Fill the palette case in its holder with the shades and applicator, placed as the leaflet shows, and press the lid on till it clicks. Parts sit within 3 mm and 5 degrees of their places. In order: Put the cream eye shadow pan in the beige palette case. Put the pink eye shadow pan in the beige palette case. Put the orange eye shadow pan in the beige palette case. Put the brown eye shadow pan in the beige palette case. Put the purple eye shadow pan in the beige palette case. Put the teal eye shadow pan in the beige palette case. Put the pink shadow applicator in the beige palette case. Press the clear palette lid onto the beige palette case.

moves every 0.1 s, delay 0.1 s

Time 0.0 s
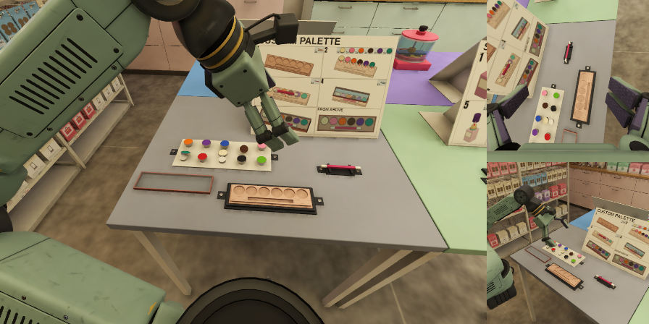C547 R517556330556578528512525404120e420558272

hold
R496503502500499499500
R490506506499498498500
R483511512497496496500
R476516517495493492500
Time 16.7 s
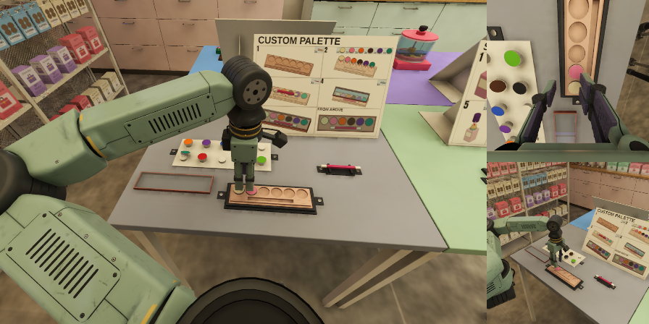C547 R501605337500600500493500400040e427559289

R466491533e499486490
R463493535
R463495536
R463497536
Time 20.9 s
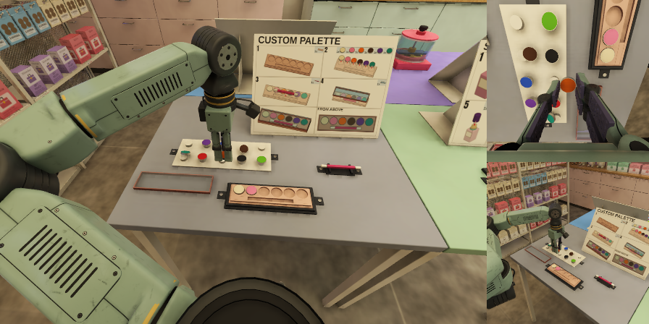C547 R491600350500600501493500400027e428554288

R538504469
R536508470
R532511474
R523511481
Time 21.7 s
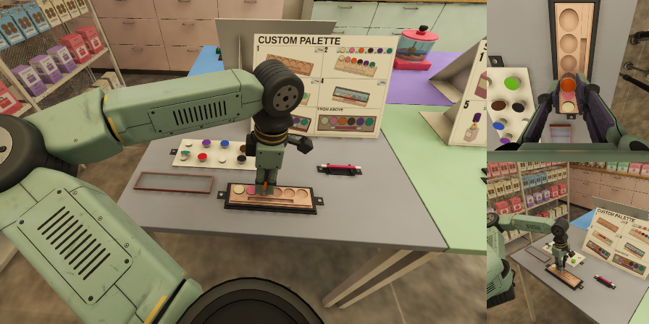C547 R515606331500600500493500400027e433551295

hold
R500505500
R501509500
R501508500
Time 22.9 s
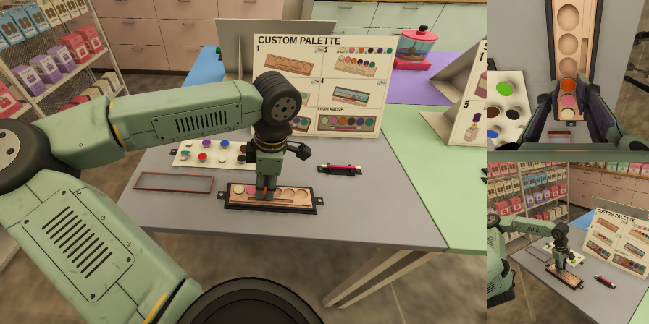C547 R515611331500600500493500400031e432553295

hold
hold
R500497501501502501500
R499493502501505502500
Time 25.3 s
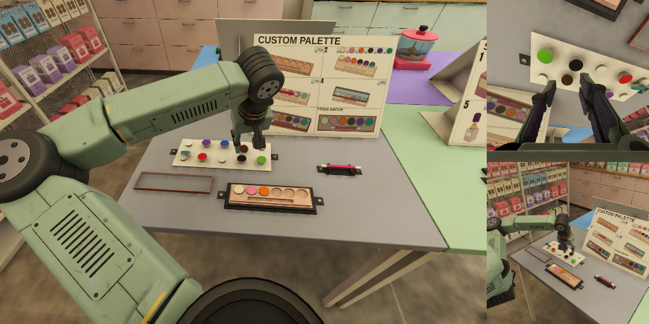C547 R503603364492593535402500480040e432558297

R498507506503513503500
R499506503502509502500
R500503500501504501500
hold
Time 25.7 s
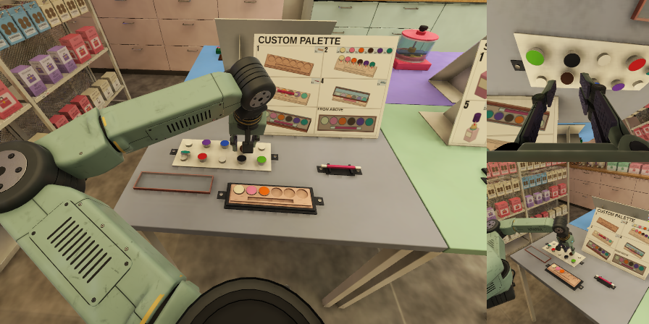C547 R502605366495592540400496497040e429562295

hold
hold
R500509504
R500517508
R500517508
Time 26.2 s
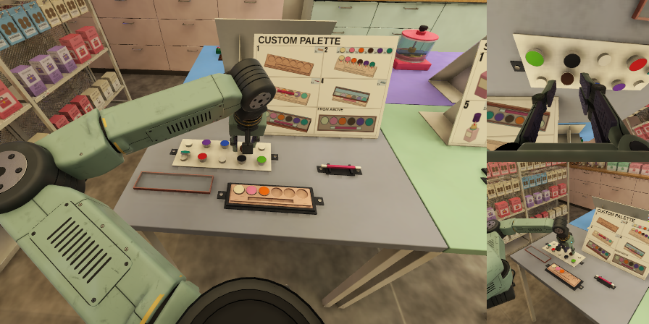C547 R502607367495591540400496497040e429562295

R500511505
R500506502
hold
hold
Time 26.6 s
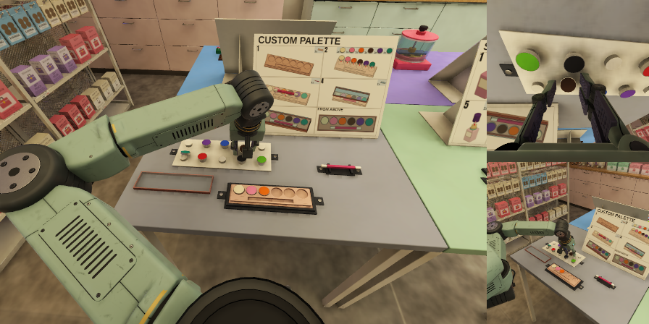C547 R502612369495592540400496497040e430565296

hold
R500500500500500500484
hold
hold
hold
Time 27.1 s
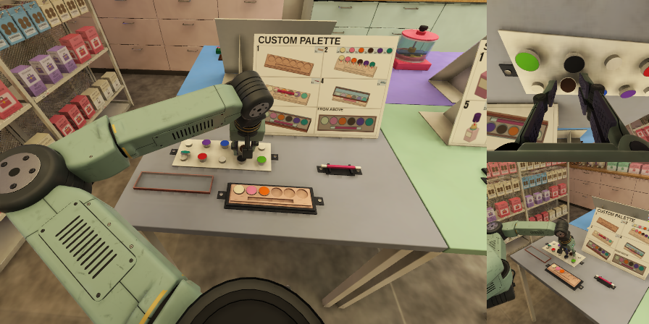C547 R502612369495591540400496497034e430565296

hold
hold
R500498500
R500495499500499500500
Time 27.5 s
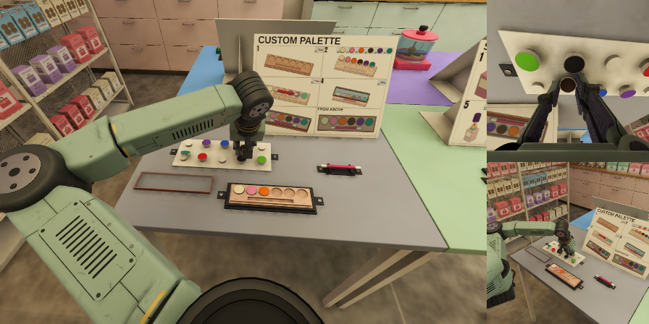C547 R502612369495591540400496497027e430565296

R501491497499496499500
R503488495498491498500
R505487492498488497500
R506487488497485497500
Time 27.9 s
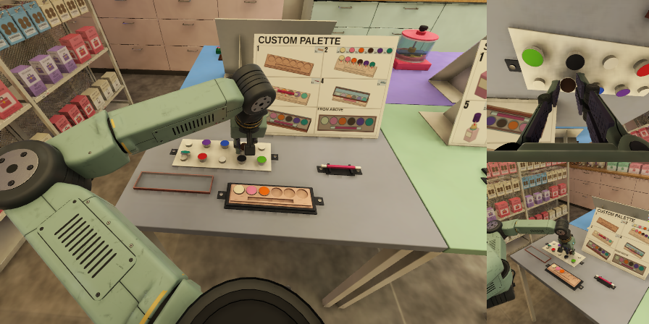C547 R503609368494592538401497490027e431563297

R507489485496483496500
R508491484496483496500
R509492484497484496500e507495507
R510494483496483496500
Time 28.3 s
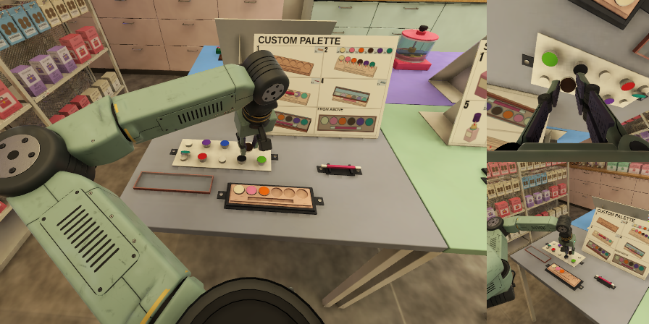C547 R506604362490594532406502467027e433558299

R509495482496483496500
R509496483496483496500
R509497482496483496500
R510498482496483496500
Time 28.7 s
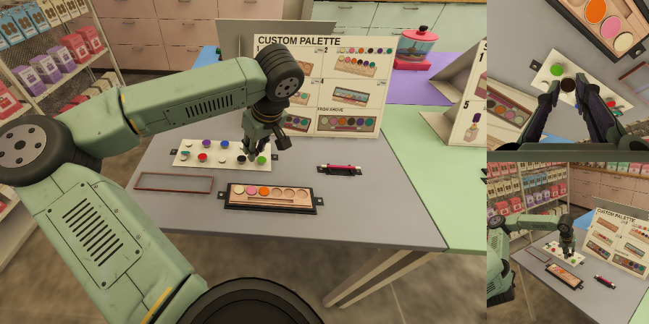C547 R510601354489596524418505443027e436556301

R510498482497483496500
R510498482497483496500
R509500482496483496500
R509501482496483496500
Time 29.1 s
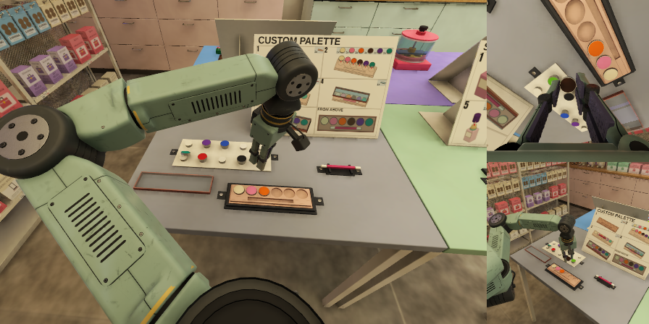C547 R515601346489598517436506424027e438553302

R510502482496483496500
R510503482496483496500
R509504482496483495500
R509505483496484495500
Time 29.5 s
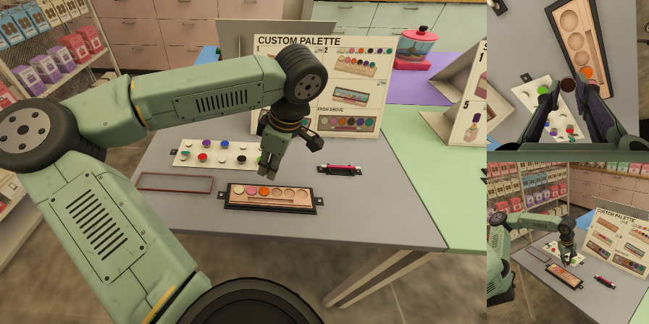C547 R519601338492599509458505409027e439551303

R508508485496483496500
R507510488496483496500
R505510492497485496500
R502507496498490497500
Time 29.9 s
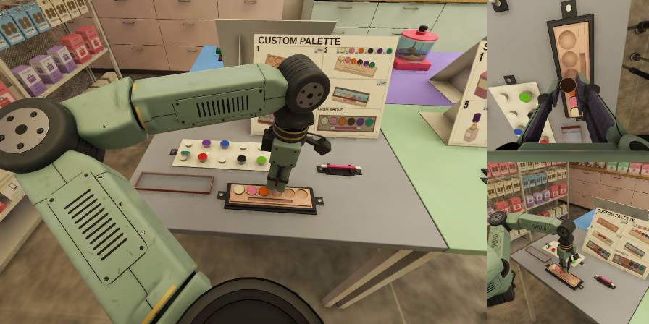C547 R523605332497600502483502401027e439551302

R500505498499494499500
hold
hold
hold
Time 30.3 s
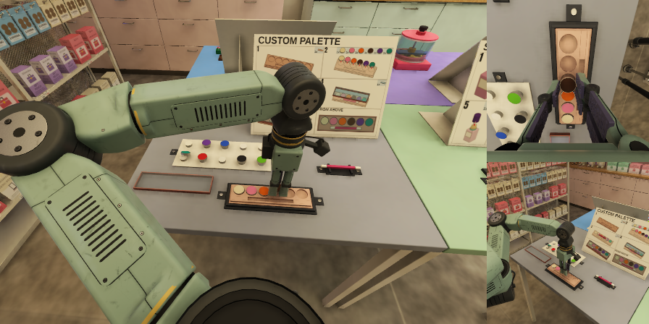C547 R523607330499600500494500400027e438551302

R500504500
R500508500
R500508500
R500507500
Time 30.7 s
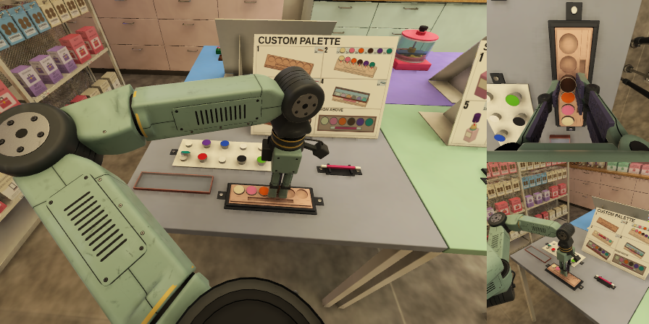C547 R523609330499600500494500400027e438552302

R500505500500500499500
R500503500
hold
hold
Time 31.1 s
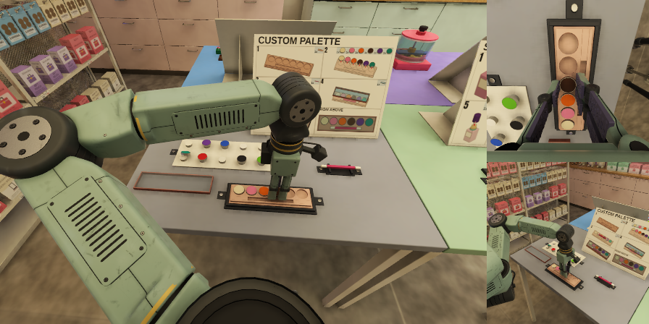C547 R523611330500600500494500400027e437553302

hold
R500500500500500500513
hold
hold
hold
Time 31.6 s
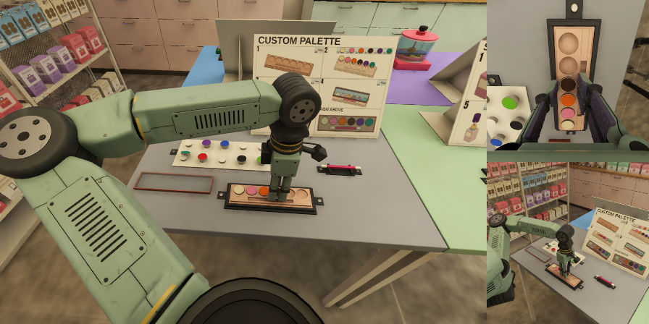C547 R523611330500600500494500400036e437553302

hold
hold
R498496502
R495490505
R487485512
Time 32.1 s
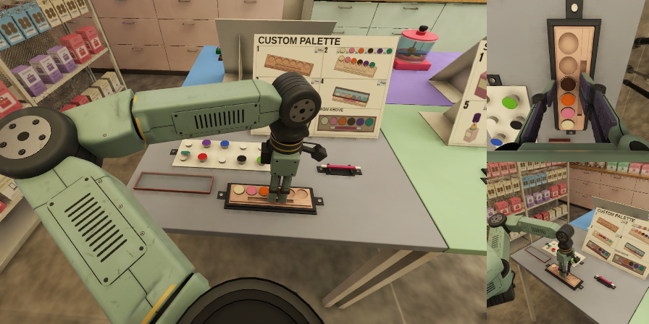C547 R523610331500600500494500400040e437553302

R478485521
R470487528
R466490532
R463492535
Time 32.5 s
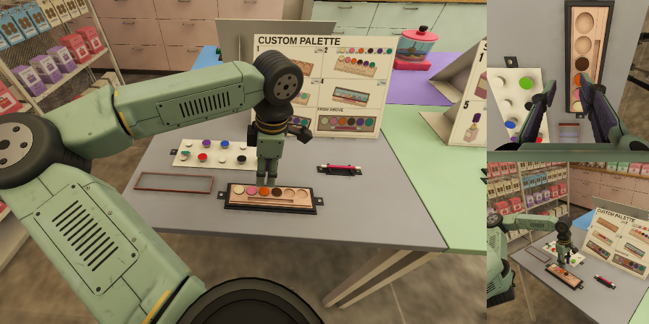C547 R514604339500600500494500400040e434553298

R462494536
R461496536
R462498536
R461500537
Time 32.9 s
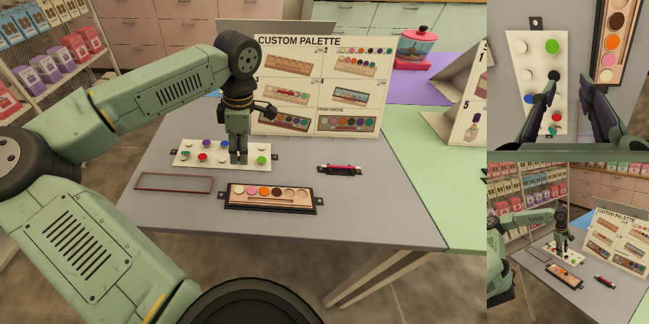C547 R497601354501600500493500400040e431556295

R462502536
R465503534
R468505531
R476507523
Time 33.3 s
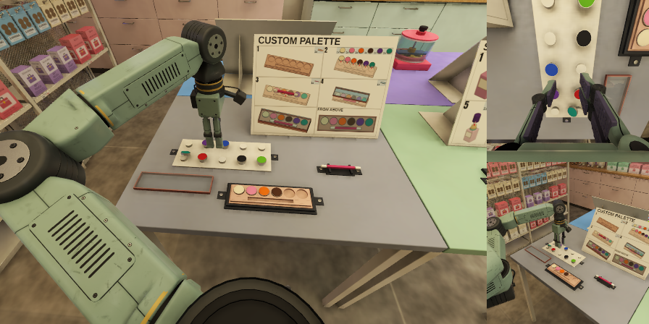C547 R479602371501600499494499400040e432559297

R484509515
R492507508
hold
hold
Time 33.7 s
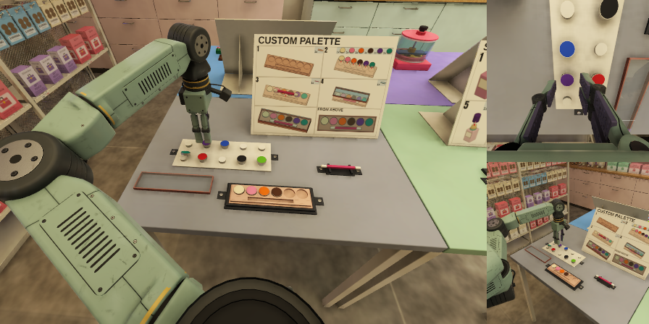C547 R473605377501600500494500400040e432561298

hold
hold
R500508500
R501516500
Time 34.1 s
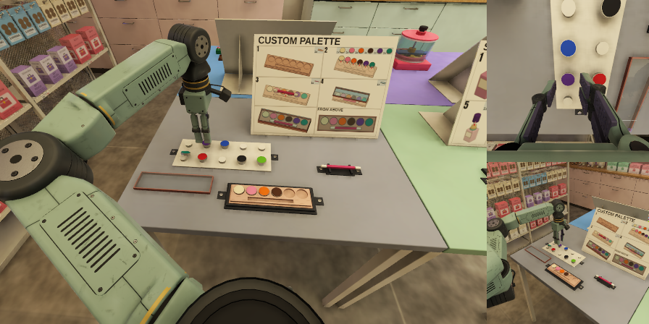C547 R473605377500600500494500400040e432561298

R501516500
R500510500
R499505500
hold
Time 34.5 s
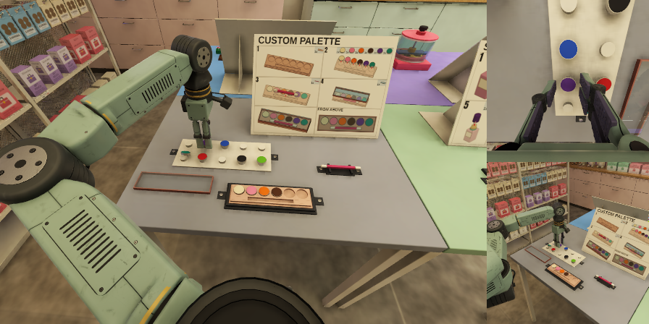C547 R473611377500600500494500400040e431563298

R500500500
hold
R500499500500500500484
hold
R500500500
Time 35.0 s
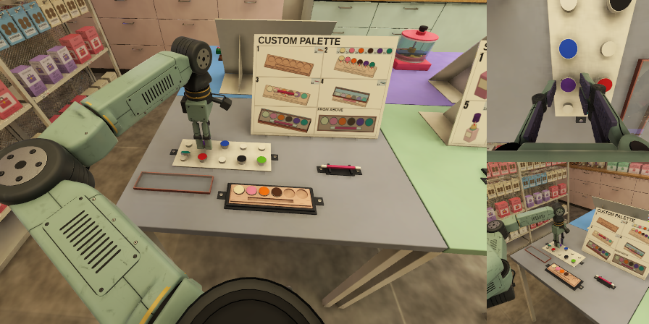C547 R473611377500600500494500400039e431564298

hold
hold
hold
hold
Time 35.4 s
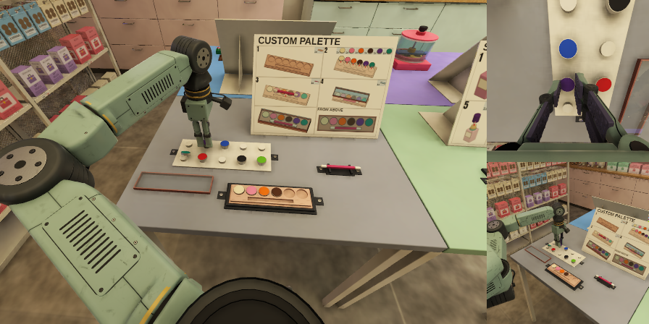C547 R473611377500600500494500400024e431563298

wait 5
R501501500
R503495498
R508487494
R517483487
R525483479
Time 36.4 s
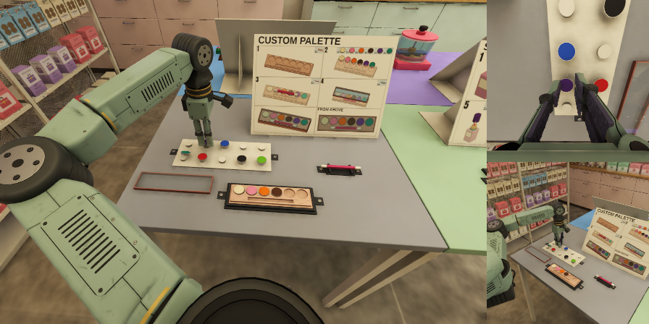C547 R474608376500600500494500400024e431562297

R532486473
R536489470
R539492469
R540494468
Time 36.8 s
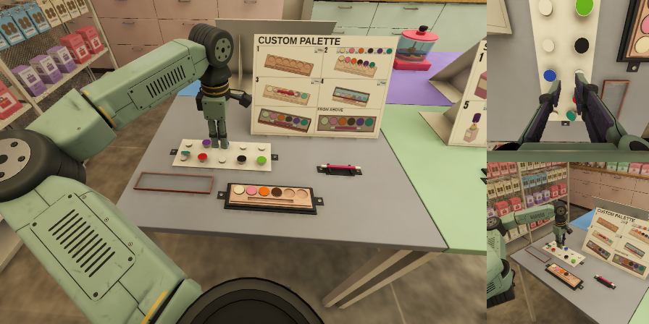C547 R487602365500600501494501400024e431557296

R540497468
R539498468
R540500468
R540502468
